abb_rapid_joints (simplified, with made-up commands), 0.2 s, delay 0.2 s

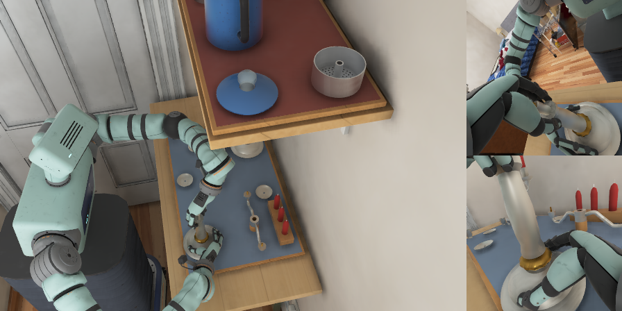R joints 50 64 -47 108 135 -39 16, 474 -84 35, -41 76 -50, 86 51 7, 81, tips 13 -7 102, 20 89 104, 5 90 105. L joints 102 25 -55 70 152 -108 -24, 472 -83 169, -1 -1 -100, 64 77 -1, 28, tips 14 -19 104, 20 -59 106, 5 -59 105. Torso joints 167. Base. Camera 571 -737 1273, 1 63 -78, 100 -5 -3
T_ROB_R: MoveAbsJ [50.3,63.6,-46.9,107.7,134.5,-38.5,15.6], v10, fine, tool0;
T_ROB_R: g_MoveTo 80.6;
T_ROB_R: Set_thumb [13.2,-7.4,101.9];
T_ROB_R: Set_index [20.2,89.2,104.3];
T_ROB_R: Set_middle [5.4,89.6,105.3];
T_ROB_L: MoveAbsJ [102.3,24.7,-55.2,70.1,152.2,-107.7,-24.5], v10, fine, tool0;
T_ROB_L: g_MoveTo 27.8;
T_ROB_L: Set_thumb [13.9,-18.6,104.5];
T_ROB_L: Set_index [20.0,-58.9,105.7];
T_ROB_L: Set_middle [4.9,-59.1,105.0];
Set_torso [166.5];
Set_base [0.0,0.0,0.0];

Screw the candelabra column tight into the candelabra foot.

T_ROB_R: MoveAbsJ [50.3,63.6,-47.1,107.6,134.5,-38.6,15.7], v10, fine, tool0;
T_ROB_R: g_MoveTo 80.5;
T_ROB_R: Set_thumb [9.3,-5.2,101.9];
T_ROB_R: Set_index [20.0,88.6,104.8];
T_ROB_R: Set_middle [4.0,86.7,105.9];
T_ROB_L: MoveAbsJ [101.0,31.7,-56.9,83.9,136.1,-89.4,-6.5], v300, fine, tool0;
T_ROB_L: g_MoveTo 38.2;
T_ROB_L: Set_thumb [13.0,-12.9,104.6];
T_ROB_L: Set_index [20.0,-65.3,105.7];
T_ROB_L: Set_middle [4.9,-65.5,105.4];
Set_base [0.0,-0.2,0.0];
